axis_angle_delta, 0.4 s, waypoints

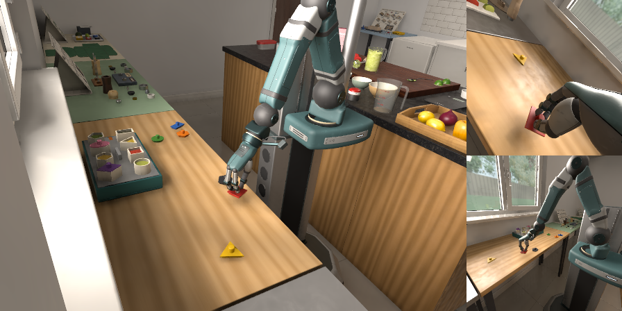R 204 -426 53, 0 0 -100, 29 -96 0, 8, tips 15 35 124, 24 57 126, 6 59 125. Base. Camera 966 -846 643, -78 40 -48, 43 90 5

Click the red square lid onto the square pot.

position: -8.8 -7.9 10.7; rotation: 0.02 -0.01 -1.00 11.9; gripper: 0.0; thumb: 0.1 0.7 -0.2; index: -0.1 -0.4 -0.1; middle: 0.0 -0.3 -0.1
